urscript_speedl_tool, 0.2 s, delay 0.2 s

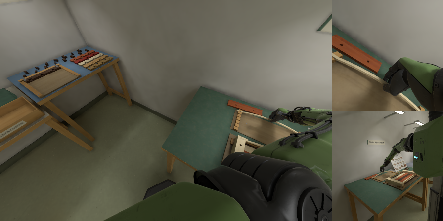R 683 597 397, 3 100 5, 52 -6 85, 3, tips 15 39 124, 24 57 125, 6 57 125, -10 38 59. Base. Head -23 52. Camera 646, 0 78 62, 100 0 0

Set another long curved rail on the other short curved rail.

speedl(in_tool([0.003, 0.011, -0.092, 0.00, 0.00, 0.00]), a=5)
rq_move(255)
set_thumb([0.000, 0.000, 0.000])
set_index([0.000, 0.000, 0.000])
set_middle([0.000, 0.000, 0.000])
set_ring([0.000, 0.000, 0.000])
set_base([0.000, 0.000, 0.00])
set_head([0.00, 0.00])
